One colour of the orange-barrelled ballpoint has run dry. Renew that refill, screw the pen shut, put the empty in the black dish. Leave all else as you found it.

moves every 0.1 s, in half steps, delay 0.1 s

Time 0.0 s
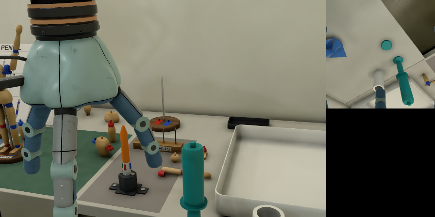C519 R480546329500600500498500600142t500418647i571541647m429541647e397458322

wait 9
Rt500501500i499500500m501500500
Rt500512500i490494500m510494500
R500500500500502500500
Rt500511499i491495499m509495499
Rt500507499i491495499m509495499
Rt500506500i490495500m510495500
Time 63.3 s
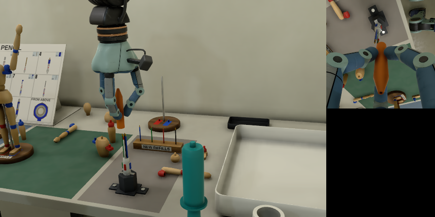C519 R477560421500600501405501469010t500488646i512507646m489507645e420457369

R498500501
hold
hold
R501506502500498500500
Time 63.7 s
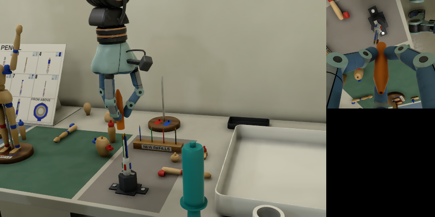C519 R476561421501600501405501469010t500488646i512507646m489507645e420456369

R501514502
R501514502
R501510502
R500506500
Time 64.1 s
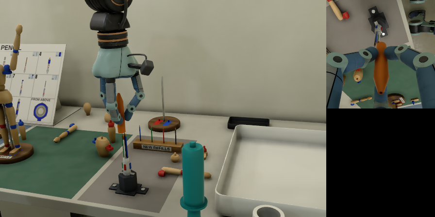C519 R477563421501600501405501468010t500488646i512507646m489507645e421457370

hold
hold
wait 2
R501502502
R501506502
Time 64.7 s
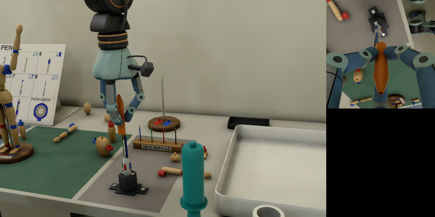C519 R477564421501600501405501468010t500488646i512507646m489507645e421457370

R500508500
R499510498
R500512500
R500512500
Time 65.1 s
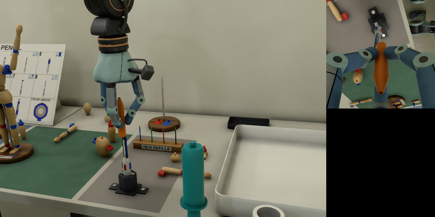C519 R477565421501600501405501468010t500488646i512507646m489507645e422457371

R500512500
R500508500
R500504500
hold
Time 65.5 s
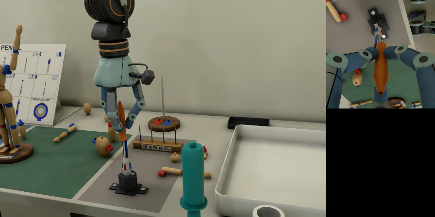C519 R477568422501600501405501468010t500488646i512507646m489507645e423457372

hold
R499500496
R498500491
R497500490
R498498491
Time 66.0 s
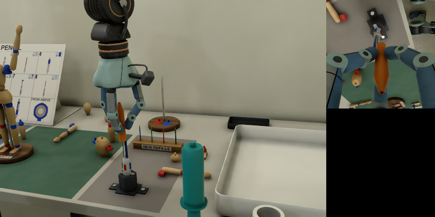C519 R477568421501600501405501468010t500488646i512507646m489507645e423457371

R499498496
hold
hold
Rt500520489i476485482m523486483
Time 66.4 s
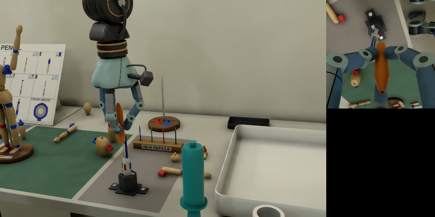C519 R476567420501600501405501468010t500488646i512507646m489507645e422457371

hold
hold
hold
R501498502
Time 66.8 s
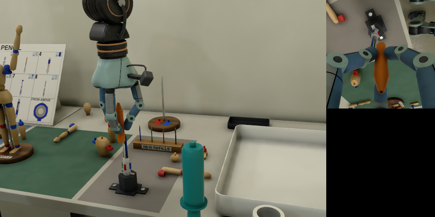C519 R476567420501600501405501468010t500488646i512507646m489506645e422457371

R500498503
R500498503
R500496503
R503496503
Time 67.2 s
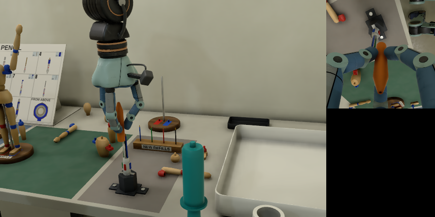C519 R476567420501600501405501468010t500488646i512507646m489506645e422457371

R503496503
R501490502
R500480500
R494470502500502500500
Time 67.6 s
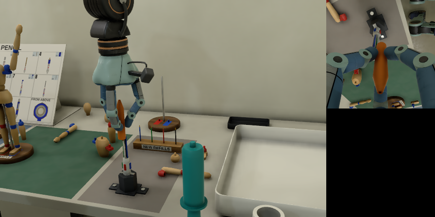C519 R477566420501600501405501468010t500488646i512507646m489506645e422457371

R487466506500508500500
R477470516500524500500
R466484528500550503500
R462500536500572503500
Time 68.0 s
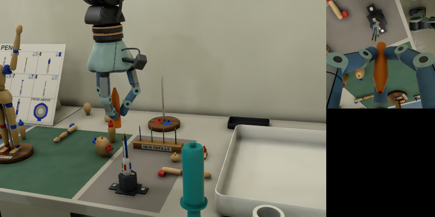C519 R473559423501600501402501481010t500488646i512507646m489506645e419456367

R467514542501588502500
R477526545501596502500
R488534546501598502500
R498538542500598500500
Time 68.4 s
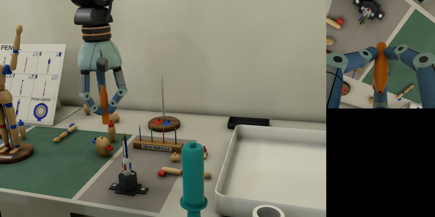C519 R467561431500600501407500537010t500488646i512507646m489506645e421457370

R505542537500598500500
R508546532503598500500
R511548530503598500500
R512550524501598502500
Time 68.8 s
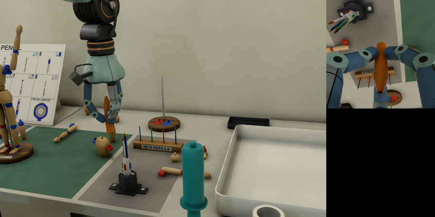C519 R467571439500600500456500590010t500488646i512507646m489506645e427460379

R512552521501598502500
R511552517500594500500
R509554514500592500500
R508556509502576499500
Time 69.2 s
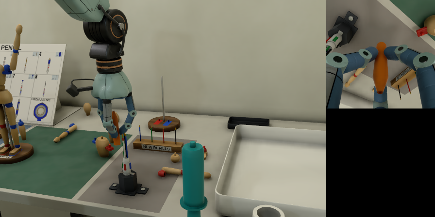C519 R470582444500600500527500596010t500488646i512507646m489506645e433464388

R505558506502552499500
R503550503502528499500
R501540502501512502500
R500526500
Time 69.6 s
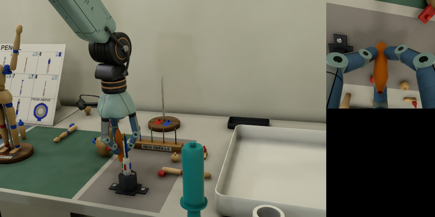C519 R471594446500600500564499577010t500488646i512507646m489506645e437469395

hold
R499502498
hold
hold
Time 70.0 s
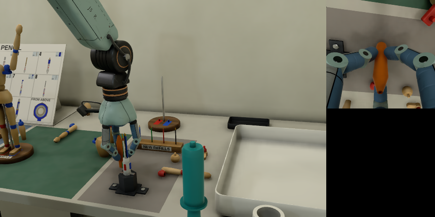C519 R471597446500600501565500576010t500488646i512507646m489506645e439471397

R501506502497500500500
R501512502496500501500
R501514502
R501512502
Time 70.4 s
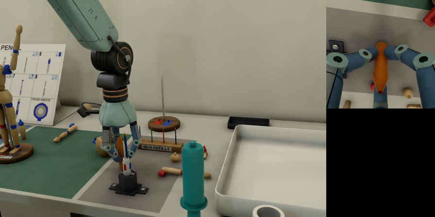C519 R471599445499600499565501576010t500488646i512507646m489506645e439472398

R500508500
R500506500t500516491i482487487m518490488
Rt500505498i494495497m506496497
Rt500499500i501501500m499500500
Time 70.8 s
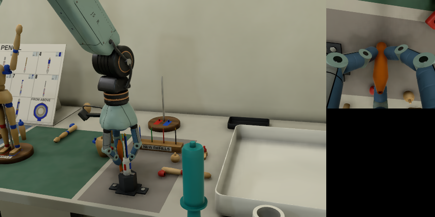C519 R471600446499600499565501576010t500488646i512507646m489506645e440473399

Rt500497500i503502500m497501500
Rt500495500i504502500m496502500
Rt500489500i509505500m492505500
Ri507504501
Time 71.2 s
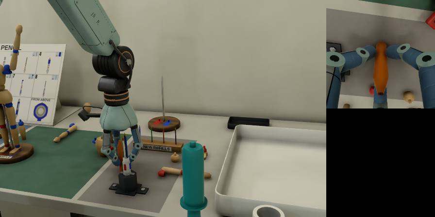C519 R471601446499600499565501576021t500481647i516510646m484509646e440473399

Rt500495500i504502501m495503501
R500496500
R500478500
R500454500t500505500i495497500m504498500
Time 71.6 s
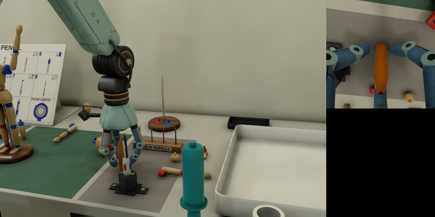C519 R471600446499600499565501576032t500476647i521512647m479512647e440473399

R500430500t500505500
R500416500498502501500t500505500i495497500m505498500
R500418497498512501500t500505500i496498500m504498500
R502428493499526498500t500504499i495497498m504498498
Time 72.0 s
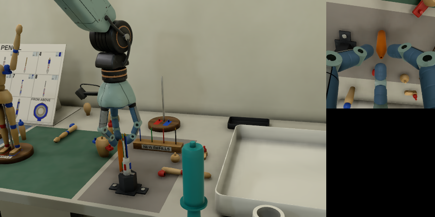C519 R471584446499600499566502575021t500481647i516509647m483510647e435467392

R503436485499552498500t500510495i487493493m512493493
R504440473500578500500t500504499i495497498m505497498
R510446461502594499500t500507497i491495496m509495496
R512458451500598497500t500508496i490494494m511494494
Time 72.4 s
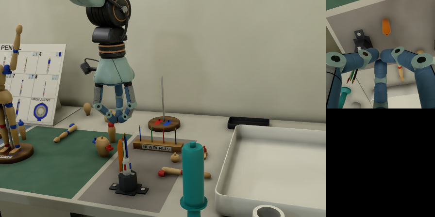C519 R472570441499600500592501539004t500489644i507504643m491505643e430462383

R512470441499602498500t500495502i507504503m494503503
R514482437500600500500i508505504m493504504
R515496436502600499500
R513510440502592499500
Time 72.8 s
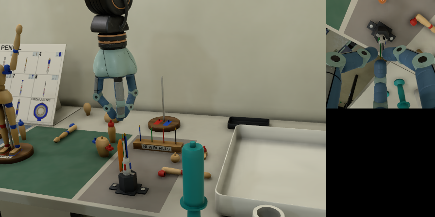C519 R475565428500600501594501465011t500486646i511506645m488506645e425458374

R507518458500568500500
R504518476500544500500
R502512490499522498500
hold
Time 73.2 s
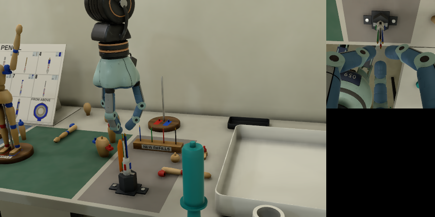C519 R477568421500600501568501427015t500484646i513508646m487507646e423457371

hold
hold
R501512502
R503522503
